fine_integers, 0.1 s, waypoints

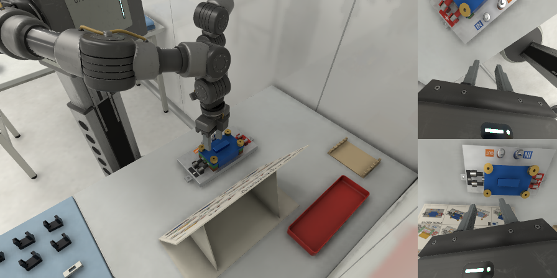R 566 -56 169, 0 0 -100, 8 100 0, 50. L 440 139 173, 0 0 -100, -93 -36 0, 36. Base. Camera 873 -543 797, -38 57 -73, 85 53 -2
56584,-5578,16934,1181,31389,-12,5002,43981,13940,17271,25926,-17722,26,3593,0,0,0

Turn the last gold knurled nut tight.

done
